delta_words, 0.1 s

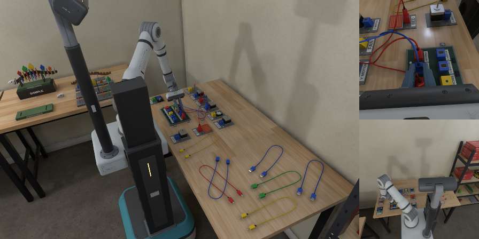R -60 862 1269, 28 69 -67, -92 0 -38, 16. Base. Camera 910, -4 60 80, 100 7 0

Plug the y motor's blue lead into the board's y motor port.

R down 8 tipaway 1 tipleft 1 close 16 B500500500
